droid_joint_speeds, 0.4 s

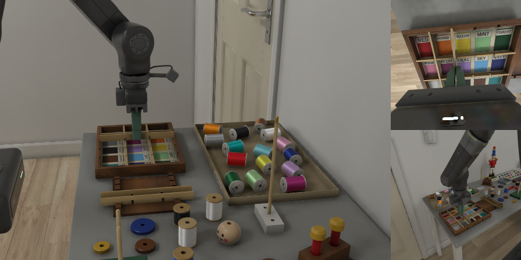R joints -17 32 107 0 41 20, 446 49 40, 0 0 -100, -5 -100 0, 3. Torso joints 349. Base. Camera 357 -985 471, 20 90 -38, 98 -22 1

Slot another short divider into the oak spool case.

[0.00, 0.01, 0.01, 0.00, -0.02, 0.00, 1.00, 0.000, 0.000, 0.000, 0.000]
